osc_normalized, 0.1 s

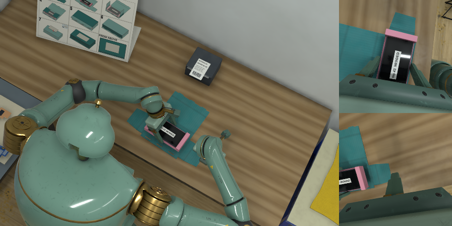R 420 -318 91, 26 -2 -97, -9 -100 0, 0. L 450 -124 47, -5 -42 -91, -99 11 0, 81. Base. Camera -248 -385 1748, 41 15 -90, 46 -88 6

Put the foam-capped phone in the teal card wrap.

[0.000, 0.000, 0.000, 0.000, 0.000, 0.000, 1.00, -0.003, -0.007, -0.002, 0.000, 0.000, 0.000, -0.30, 0.000, 0.000, 0.000]
